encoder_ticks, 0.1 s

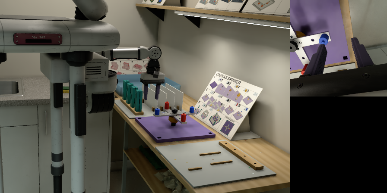R joints -93 105 77 115 71 95 70, 596 224 187, 0 0 -100, -100 10 0, 48. Torso joints 687. Base. Camera -196 -1210 644, 45 85 -27, 89 -45 6
993,3242,2924,3361,2855,3128,2848,48,687,0,0,2048

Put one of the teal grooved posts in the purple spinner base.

993,3241,2925,3360,2855,3128,2849,48,687,4,20,2048
